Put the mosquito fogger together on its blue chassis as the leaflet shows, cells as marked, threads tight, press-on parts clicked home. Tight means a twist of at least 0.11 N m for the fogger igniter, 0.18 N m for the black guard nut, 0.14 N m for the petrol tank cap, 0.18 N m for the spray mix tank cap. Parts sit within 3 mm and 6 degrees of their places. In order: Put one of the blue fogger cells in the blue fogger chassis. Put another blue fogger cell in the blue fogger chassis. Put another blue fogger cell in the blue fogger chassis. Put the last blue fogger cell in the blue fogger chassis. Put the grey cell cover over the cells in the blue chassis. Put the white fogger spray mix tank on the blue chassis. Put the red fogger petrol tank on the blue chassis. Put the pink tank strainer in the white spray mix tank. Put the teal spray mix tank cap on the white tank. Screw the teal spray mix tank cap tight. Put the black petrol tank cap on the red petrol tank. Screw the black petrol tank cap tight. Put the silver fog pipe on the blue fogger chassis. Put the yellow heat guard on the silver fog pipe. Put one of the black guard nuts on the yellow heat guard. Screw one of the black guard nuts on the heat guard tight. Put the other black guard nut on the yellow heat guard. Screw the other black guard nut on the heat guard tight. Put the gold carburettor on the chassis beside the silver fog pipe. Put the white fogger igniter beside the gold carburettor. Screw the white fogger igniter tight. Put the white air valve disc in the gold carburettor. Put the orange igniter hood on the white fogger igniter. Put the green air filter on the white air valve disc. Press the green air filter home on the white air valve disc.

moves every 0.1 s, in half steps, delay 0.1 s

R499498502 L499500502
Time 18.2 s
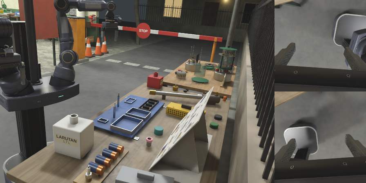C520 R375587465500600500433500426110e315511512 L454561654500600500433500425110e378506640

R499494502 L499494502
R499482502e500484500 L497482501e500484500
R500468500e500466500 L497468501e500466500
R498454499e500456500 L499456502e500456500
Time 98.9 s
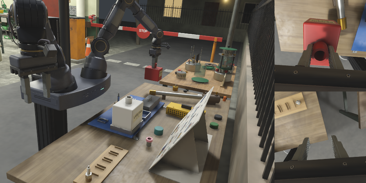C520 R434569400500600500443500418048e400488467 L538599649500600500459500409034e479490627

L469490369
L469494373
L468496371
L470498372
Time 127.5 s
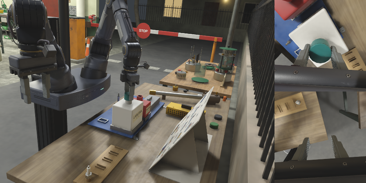C520 R434569399500600500443500418048e400488467 L498606506500600500534500406044e473493558

L498500504502616501500
L498500504502614501500
L498500504500614500500
L498500504500614500500
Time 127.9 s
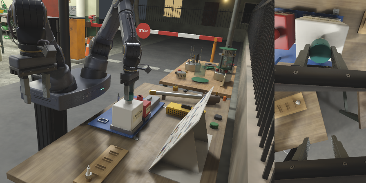C520 R434569399500600500443500418048e400488467 L498606506500600500461500408044e481494562

L499500502502614501500
L499500502502614501500
L499500502500614500500
L499500502500616500500
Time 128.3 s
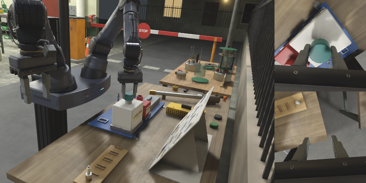C520 R434569399500600500443500418048e400488467 L498606506500600500403500478044e489497566

L499500502500616500500
L499500502500616500500
L498500504500612500500
L498500504498614499500
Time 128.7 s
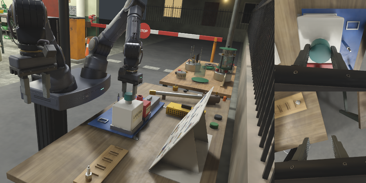C520 R434569399500600500443500418048e400488467 L498606506500600500419500558044e497501569

L499500502498614499500
L499500502500616500500
L499500502500616500500
L499500502500614500500
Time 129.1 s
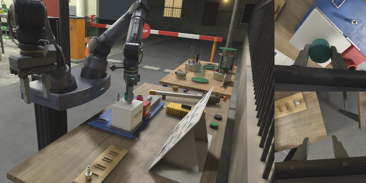C520 R434569399500600500443500418048e400488467 L498606506500600500479500598044e503506572

L499500502500614500500
L499500502499614502500
L498500504499616502500
L496500503500614500500e536540514
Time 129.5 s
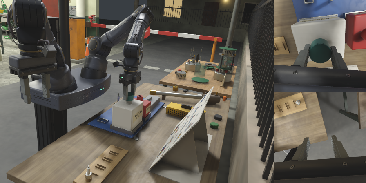C520 R434569399500600500443500418048e400488467 L498606506500600501559500581044e509511574

L496500503500614500500
L499500502499590502500
L499500502499544502500
hold
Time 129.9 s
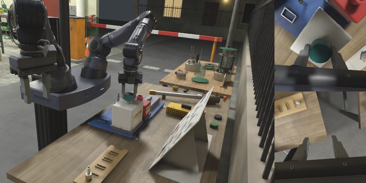C520 R434569399500600500443500418048e400488467 L498606506500600500599500513044e515518576

hold
hold
L499500502500500500516
hold
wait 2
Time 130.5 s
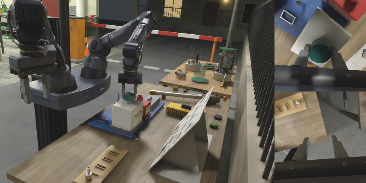C520 R434569399500600500443500418048e400488467 L498606506500600500599499511044e515518576

L498498504
L498498504
L498498504500474500500
L499500502500426500500
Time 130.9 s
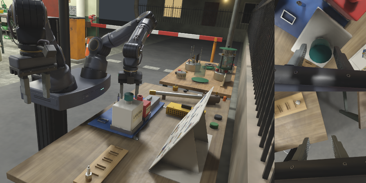C520 R434569399500600500443500418048e400488467 L498606506500600500599500512060e515518576

L499498502498392499500
L499498502498382499500
L498498504500380500500e479476493
L499498502500382500500
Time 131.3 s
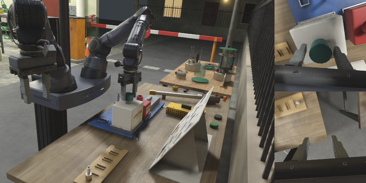C520 R434569399500600500443500418048e400488467 L498606506500600500571500570060e511513575

L501498503500380500500
L499498502500380500500
L498500504500382500500
L498498504498380499500
